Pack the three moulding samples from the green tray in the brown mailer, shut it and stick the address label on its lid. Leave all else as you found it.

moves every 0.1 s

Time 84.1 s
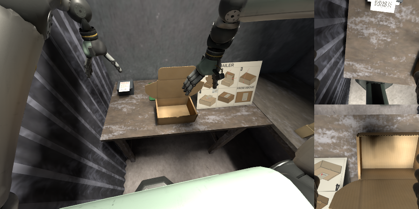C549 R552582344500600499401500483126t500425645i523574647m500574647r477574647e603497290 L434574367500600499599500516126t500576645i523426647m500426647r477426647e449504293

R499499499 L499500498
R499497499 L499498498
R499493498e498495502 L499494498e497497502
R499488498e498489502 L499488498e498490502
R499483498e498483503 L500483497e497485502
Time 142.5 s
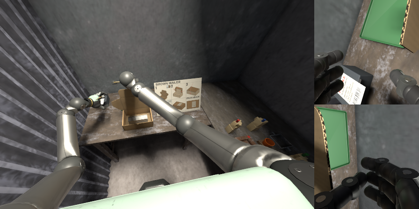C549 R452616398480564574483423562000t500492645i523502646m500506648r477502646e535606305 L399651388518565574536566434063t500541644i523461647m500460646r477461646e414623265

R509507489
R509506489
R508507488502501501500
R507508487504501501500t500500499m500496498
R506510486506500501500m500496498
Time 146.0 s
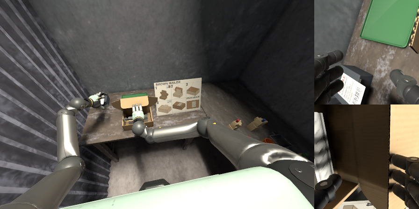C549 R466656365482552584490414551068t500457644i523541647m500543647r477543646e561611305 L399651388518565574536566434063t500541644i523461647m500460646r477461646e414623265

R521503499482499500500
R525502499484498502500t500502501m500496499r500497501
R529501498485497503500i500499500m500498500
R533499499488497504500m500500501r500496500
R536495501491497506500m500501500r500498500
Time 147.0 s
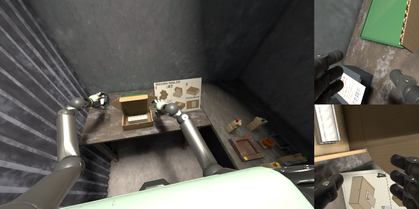C549 R500654375460566564498430571064t500459645i523540647m500540646r477540647e564637263 L399651389518565574535566434063t500541644i523461647m500460646r477461646e414623266

R522484539510498514500
R519486537511499515500
R519489536512501515500
R516492533512503514500
R513495530512504512500
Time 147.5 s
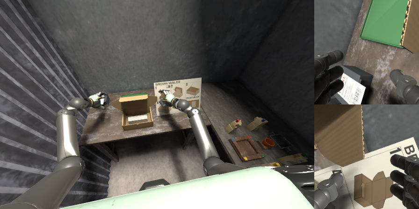C549 R510647396446538575519419555064t500459645i523540647m500540646r477540647e565635268 L399651388518565574535566434063t500541644i523461647m500460646r477461646e413623265

R507497524511505510500
R501497517508504508500
R499497508
R500498502501501501500
R501499499
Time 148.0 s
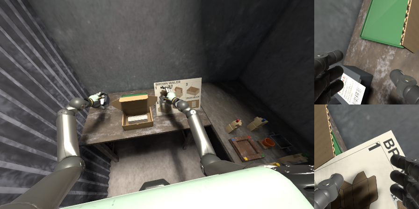C549 R512646404446523581531416545064t500459645i523540647m500540646r477540647e562635270 L399651388518565574535566434063t500541644i523461647m500460646r477461646e414623265

R501499498
R500499498 L502499499
R496499498 L509498502501501500500
R492499497 L516496505
R488499495 L518496503
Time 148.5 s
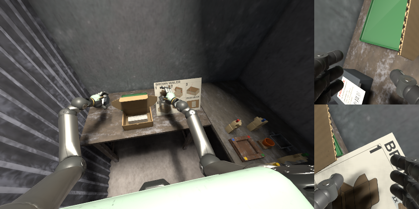C549 R510646404446523581531416545064t500459645i523540647m500540646r477540647e561635270 L402651390519564574535566434063t500541644i523461647m500460646r477461646e415623266

R487499493499500499500 L518497499
R490499490495500496500 L515499493
R492498488492500494500t500498500i500501500m500502500r500501500 L511499489t500502500i500498500m500498500r500498500
R488497487489500493500t500492500i500505500m500505500r500505500 L514498488t500507500i500495500m500495500r500495500
R484497487486501493500t500485500i500508500m500508500r500508500 L517497489500499499500t500513501i500491500m500491500r500491500
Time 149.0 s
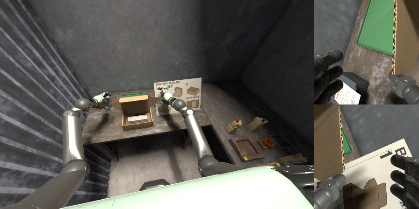C549 R506646399450537578523419554063t500461645i523541647m500541646r477541647e559635269 L408650386518565574534567434064t500540644i523459647m500459646r477459646e418626262

R482497489485502493500t500479499i500511500m500511500r500511500 L518496491500497499500t500518500i500489500m500489500r500489500
R484499492485504492500t500480498m500508500 L517497492499496500500t500518500
R483499493485506491500t500485498 L517495495497494500500t500514499
R481498494486508491500t500490498 L520493496496492501500t500510499
R479496495488508490500t500495499 L522491499494492504500t500505499
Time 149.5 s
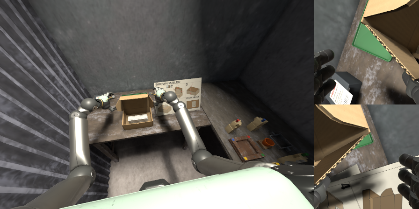C549 R496646395464564568517433572095t500439644i523552647m500551647r477552647e552632276 L417648383511568573539564434094t500560644i523449647m500449646r477449646e425630259

R480495496490506489500t500499500 L522490502492495506500t500502500
R483495498493500488500t500501501 L519491503492500509500t500499500
R486496499496494488500t500503501 L515493504493506510500t500497500
R487496499497489488500t500505501 L512495503494510511500t500496500
R488497499498487488500t500506501 L511496503494513511500t500495500
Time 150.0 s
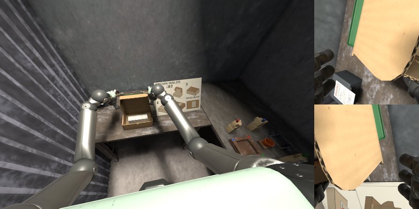C549 R488645394478578558499440580094t500439644i523552647m500551647r477552647e548625288 L426645384502578563525561425093t500560644i523448647m500448646r477449646e425626265

R490497499499487488500t500506501 L510497502495513511500t500495500
R491498498499488489500i500499500m500498500r500498500 L511498501496512510500t500495501i500502500m500502500r500502500
R493500494501491492500t500507501i500496500m500495500r500495500 L510501497498509508500t500493501i500505500m500506500r500506500
R495503489503495496500t500510500i500492500m500491500r500492500 L508504492501505505500t500491501i500509500m500509500r500509500
R499507485507498499500t500512500i500489500m500489500r500489500 L507507486506502503500t500488500i500511500m500511500r500511500
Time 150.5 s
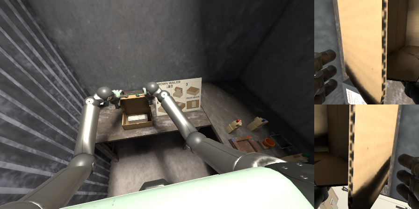C549 R483645392481581555473441576083t500446645i523549647m500548647r477548647e548622292 L431646384500581559499559419082t500553645i523452647m500453646r477453646e423624268

R501509482510500501500t500511500i500489500m500495500r500495500 L506509483510500502500t500489500i500505500m500506500r500506500
R503510480514500503500t500508500i500496500m500495500r500495500 L505511480514500502500i500505500m500505500r500505500
R503512478517500504500t500507500i500500499m500496500r500496500 L505512478518500502500t500493500i500504500m500504500r500503500
R504513478518500504500t500501500i500497500 L505513478519500502500t500498500m500504500r500504500
R504513479519500504500t500513499i500489499m500491499r500491499 L504513479519501503500t500491499i500508499m500508499r500508499
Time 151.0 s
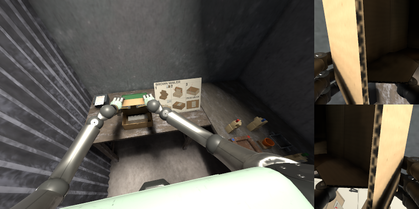C549 R484651382478563575476422558064t500457645i523543646m500539647r477540647e573623291 L433651374497562578496578437063t500542645i523459647m500461646r477461646e402626247

R504513482519500503500t500525495i500482498m500485498r500485498 L503513481519500503500t500485498i500512499m500510499r500510499
R505514484518500503500t500523496i500484498m500488498r500488498 L503514482519500503500t500488499i500510499m500507499r500507499
R506514484518500503500t500520495i500481497m500485498r500486498 L501513483519500503500t500488498i500513499m500510499r500510499
R506511486517500502500t500510497i500485498r500490499 L499511484517500503500t500493499m500507500r500507500
R508506491511500501500t500501500i500492499m500495500r500497500 L495505489511499503500t500498500i500504500m500502501r500502501
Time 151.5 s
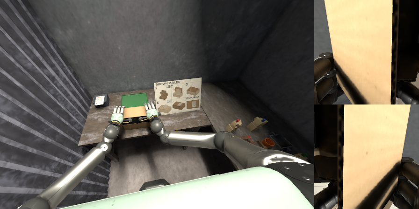C549 R486658374475534591480407530028t500478641i523528645m500524645r477522644e579620292 L434658365495534594491594466040t500531644i523471646m500473645r477473645e396627232

R510502497t500488503i500505501m500509502r500510502 L492501494505499501500t500506501i500495500m500492501r500492501
R508500500t500481504i500513501m500517502r500519502 Lt500511501i500489501m500486501r500486501
Rt500480503i500514501m500516501 Lt500511501i500489501
Rt500482501i500512500 Li500492500
Rt500491500m500505500 L499499499i500495500
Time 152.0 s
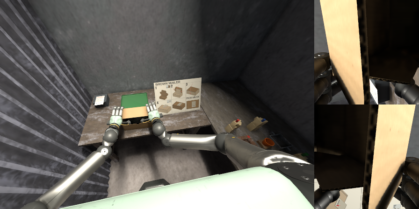C549 R489658373475531592481406527060t500460645i523539647m500538647r477538646e580620291 L432658364494530595491595470060t500540645i523461647m500461647r477462646e396627231

Rt500497500i500501500
Rt500501500 Lr500499500
L500499498
R500499499 L499499498
R500499499501500500500i500499500 Li500501500
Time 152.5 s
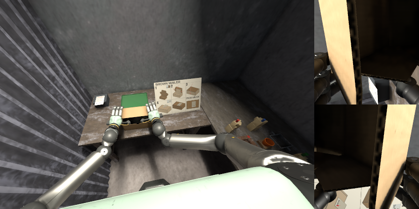C549 R489658373475531592481405526065t500458645i523541646m500540647r477539646e580620292 L431658364494530595491595470063t500541645i523458647m500461646r477460646e396626231

hold
Li500502499
hold
Ri500499500 L498497498500498500500t500501500i500502500m500498500r500499500
L493494497500495500500
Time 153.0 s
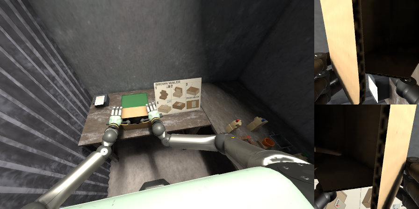C549 R489658373475530592481405526064t500458645i523541646m500540647r477539646e580620291 L430658364491530595492595470064t500542645i523459646m500460646r477460646e396627230

L488486499500491500500m500499500
Ri500498500 L485477504500487498500t500501500r500499500
L490468512499486495500e515506520
L499459522498488493500i500499500
L505455527497490491500
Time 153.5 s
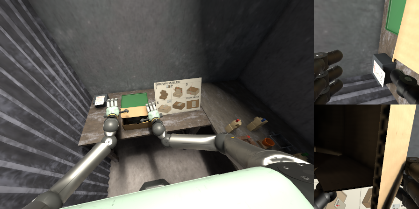C549 R489658373475530592481405526064t500458645i523540647m500540647r477539646e580620292 L425641371474534591506594467065t500542645i523459647m500459646r477459646e402629238

L508456527496492491500
L511460520493494491500
L516469509488497492500
L518482496485500494500
Ri500498500 L517497486483503497500
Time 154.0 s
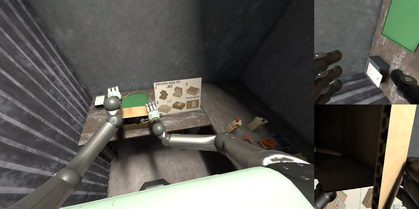C549 R488658373475530592481405526064t500458645i523540647m500540647r477539646e580620291 L433627376474555580521584449065t500542645i523459647m500459646r477459646e412627257

L514508480482505500500
L512512479482506500500
L512511482482505499500
L515508487482504496500
L515507489482504494500
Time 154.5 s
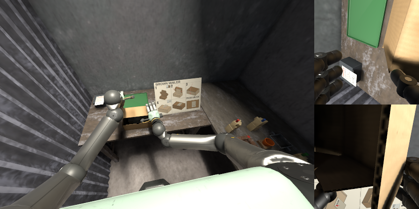C549 R489658373475530592481405526064t500458645i523540647m500540647r477539646e580620291 L440633367484579559517561423065t500542645i523459647m500459646r477459646e416626262

L514511486482505494500
L513515485482505495500
L512519486483504495500
R503498499t500497500i500502500m500504500r500504500 L513522490483502496500
R510497500t500496500i500504500m500505500r500506500 L515525495482501497500
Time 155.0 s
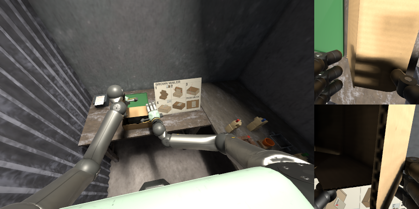C549 R489658373475530592481405526066t500457645i523541647m500541647r477541646e580620291 L448644360495595530516530406065t500542645i523459647m500459646r477459646e428626266

R520495501i500505500 L514525498483500497500
R530492502t500497500 L512525497485500497500
R533486502e531486499 L509524495489500498500
R528481500e528484501 L505521493494500499500
R519476498e522486502 L502517493499500500500t500496500
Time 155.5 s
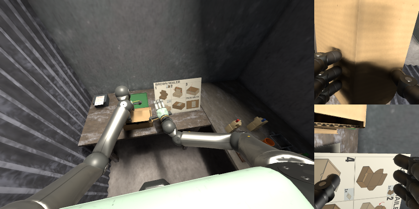C549 R504651374475530592481405526073t500454645i523545647m500544647r477545646e593614290 L452657358498600509516509402066t500543645i523459647m500459646r477458646e436624271

R511471497e516488502 L500512495504500500500t500493500
R506468496e512489503 L499508497508500501500t500490500
R504466495e510489504 L498506499510500502500t500488500
R504467496e509490504 L498505501510499502500t500497500i500502500m500502500r500502500
R504466496e509489504 L498504502512499502500t500498499i500504500m500504500r500504500
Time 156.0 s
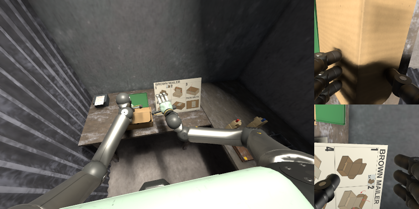C549 R508634373475530592481405526073t500454645i523545647m500544647r477545646e602608292 L453660358496597524516525404058t500535645i523459647m500459646r477459646e435629264

R503471496 L498504502513500502500t500497499i500506500m500507500r500507500
R502477497 L498504501514500502500t500496499m500505500r500505500
R501487497 L498504501515500503500t500495500i500504500m500504500r500504500
R500494498 L498504501515500503500t500495500i500503500m500503500r500503500
L498503501515500502500i500503500m500503500r500503500
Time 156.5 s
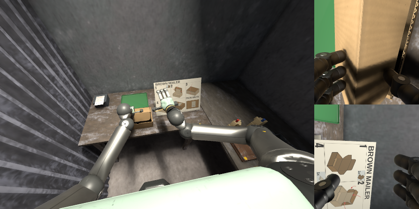C549 R509625372475530592481405526073t500454645i523545647m500544647r477545646e604605293 L452663360492587548515549414049t500531644i523465647m500465646r477464646e434634252

L498504501515500502500t500496500i500504500m500504500r500504500
L499507499513500503500t500496500m500504500r500504500
L500510495510500502500i500503500m500504500r500504500
L500511492504500500500t500499500i500501500m500501500r500501500
L500510492496500499500t500501500i500499500m500499500r500499500
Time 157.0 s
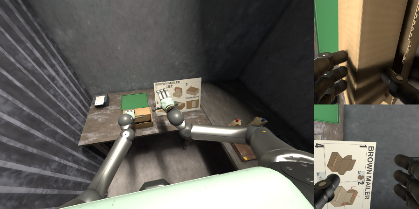C549 R509625372475530592481405526073t500454645i523545647m500544647r477545646e604605293 L453667358490579560513561422045t500530645i523467647m500466647r477466646e435638240

L500507493489500498500t500501500i500499500m500498500r500498500
L500504494484500498500t500501500i500499500
L500503495482500497500t500501500i500499500m500499500r500499500
L500503495482500497500t500502500i500499500m500499500r500499500
L500505493484500497500t500505500i500495500m500495500r500495500
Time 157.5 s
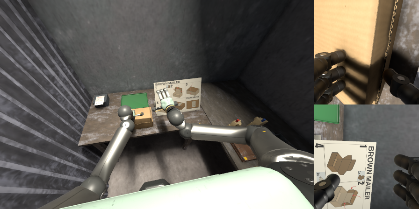C549 R509626372475530592481405526073t500454645i523545647m500544647r477545646e604605292 L453670354494594534515535407051t500532645i523463647m500463647r477463646e436635250

L500507493485500497500t500507500i500495500m500495500r500494500
L500509493487500497500t500507500i500496500m500495500r500495500
L500511495490500498500r500496500
L500512496491500499500r500499500
L500511496493500499500
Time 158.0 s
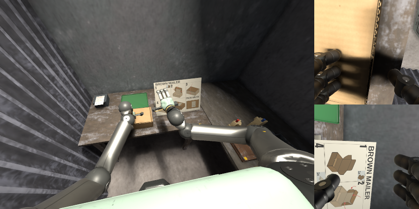C549 R509626372475530592481405526073t500454645i523545647m500544647r477545646e604605292 L454676352498599514516514402064t500539645i523456647m500457647r477457646e439632257

L500508497496500499500m500502500r500502500
Li500504500r500503500
L499501497500500500500t500497500m500504500r500504500
L497495496502500501500t500493500i500507500m500507500r500507500
L493485497505500501500t500490500i500510500m500510500r500510500
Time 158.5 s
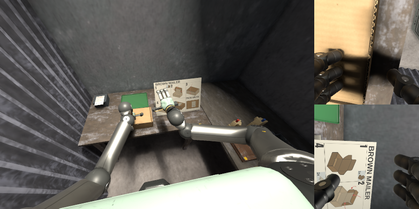C549 R509626372475530592481405526073t500454645i523545647m500544647r477545646e604605292 L453675350497599516516516403057t500536645i523460647m500461646r477461646e439632257

L488473498510500502500t500488500i500511500m500512500r500512500
L483473503513499503500t500490500i500512500m500512500r500512500
L476480512515499504500t500495500i500512500m500512500r500511500
L471487521515498505500t500496500i500505500m500505500r500505500
L468491525516497506500t500498500i500505500m500504500r500504500
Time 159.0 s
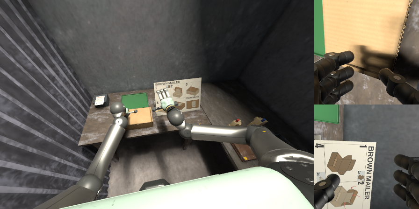C549 R509625372475530592481405526073t500454645i523545647m500544647r477545646e604605293 L441664358490591540516541410033t500526645i523474647m500475646r477475646e432634252

L467492525516498507500t500495499i500501500r500501500
L465492524517498507500t500499500m500501500
L464490524517497506500t500497500i500502500m500501500r500501500
L462489522517498506500t500501501e510503496
L460487522517498506500
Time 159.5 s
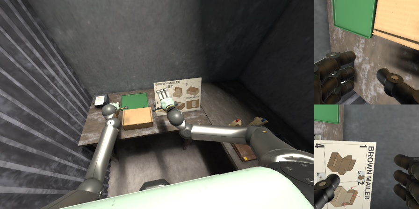C549 R509625372475530592481405526073t500454645i523545647m500544647r477545646e604605293 L420659373478573565514568428029t500523645i523477647m500476646r477476646e434635249

L459486521517499506500
L458485519517500505500t500501500
L457485517517501503500
L456483514516501502500
L455481512516502502500
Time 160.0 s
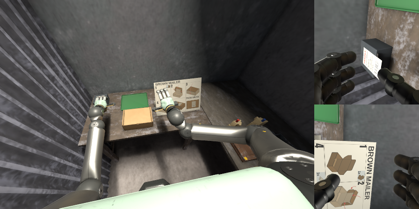C549 R509625372475530592481405526073t500454645i523545647m500544647r477545646e604605292 L397650383474549583508587452030t500524645i523477647m500477646r477477646e433635248

L455481511516504501500
L454479509515505500500
L460480506513504499500
L469485503510503499500
L483490501506502500500
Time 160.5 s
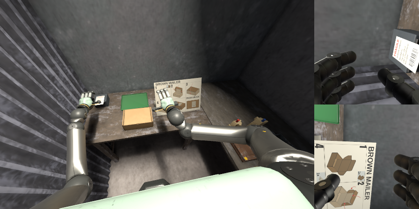C549 R509625372475530592481405526073t500454645i523545647m500544647r477545646e605605292 L377641388480528594506596472030t500525645i523477647m500477646r477477646e423633251

hold
L499498499
hold
hold
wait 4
R500501498 L501501499
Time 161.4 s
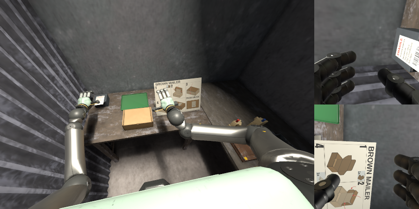C549 R509625372475530592481405526073t500454645i523545647m500544647r477545646e605605292 L376640388480527594506596473030t500525645i523477647m500477646r477477646e422632251

R499506498e498506501 L501506499e497505501
R499513499e499514502 L500513498e497513501
R500519499e499520501 L499519498e499519502
R500524499e499522499 L500524499e500520502
R500524499e499521499 L501524499e499519502
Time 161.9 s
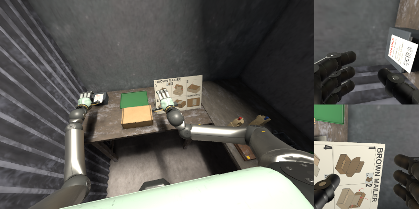C549 R509627372475530592481405526073t500454645i523545647m500544647r477545646e604606292 L376641388480527594506596473030t500525645i523477647m500477646r477477646e421632251

R501520498e499520500 L501520499e499518502
R501519498e500520501 L500518499e499519502
R500518499e500520501 L500517499e499519503
R500518499e499520501 L501518499e500519502
R500519498e499520501 L501519499e500519502
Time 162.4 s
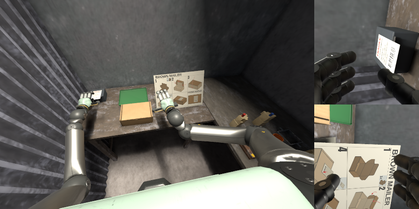C549 R509627372475530592481405526073t500454645i523545647m500544647r477545646e604606292 L376642388480527594506596473030t500525645i523477647m500477646r477477646e421632251

R500518498e500519501 L500518499e500519502
R500518499e500520501 L500518499e499519502
R500517499e500520501 L500516499e499520502
R500511499e500516502 L500511498e499517502
Le500508502
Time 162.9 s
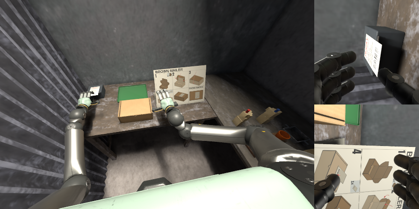C549 R509626372475530592481405526073t500454645i523545647m500544647r477545646e604605293 L376640388480527594506596473030t500525645i523477647m500477646r477477646e421632250

hold
hold
hold
hold
L499503503502501500500t500498500i500502500m500502500r500501500
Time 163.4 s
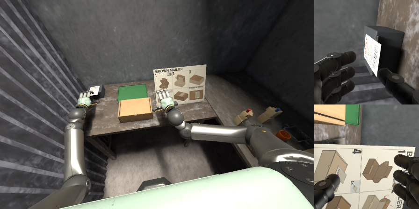C549 R509625372475530592481405526073t500454645i523545647m500544647r477545646e604605293 L376640388480527594506596473030t500525645i523477647m500477646r477477646e421632251

L496507506505501501500t500499500i500501500m500501500
L492514511508500502500t500496499i500502500m500501500
L490519516512500502500t500499500m500501500
L489520518512501502500t500497500i500503500m500503500r500504500
L490516517511501503500t500497500i500501500m500501500r500501500
